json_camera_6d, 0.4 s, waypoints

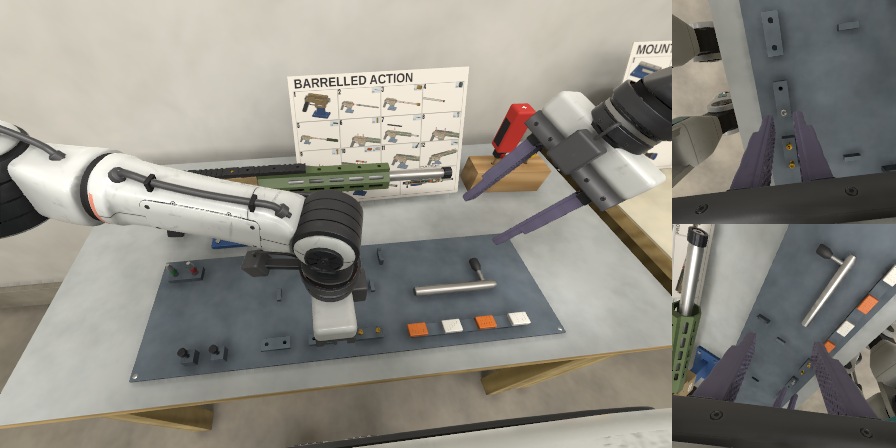R 229 -14 424, -36 49 80, 41 85 -33, 66. L -8 169 469, 0 63 78, -11 -77 63, 22. Base. Head -6 51. Camera 1343, 0 -63 -78
{"right": {"position": [0.229, -0.014, 0.424], "rotation": [0.836, -0.211, 0.506, 0.414, 0.848, -0.332], "gripper": 0.066}, "left": {"position": [-0.008, 0.169, 0.469], "rotation": [-0.994, 0.082, -0.072, -0.109, -0.772, 0.626], "gripper": 0.022}, "base": [0.000, 0.000, 0.000], "head": [-0.103, 0.888]}

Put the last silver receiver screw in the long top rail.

{"right": {"position": [0.229, -0.014, 0.424], "rotation": [0.836, -0.211, 0.506, 0.414, 0.848, -0.332], "gripper": 0.066}, "left": {"position": [-0.008, 0.194, 0.500], "rotation": [-0.995, 0.081, -0.062, -0.102, -0.772, 0.628], "gripper": 0.022}, "base": [0.000, 0.000, 0.000], "head": [-0.103, 0.888]}
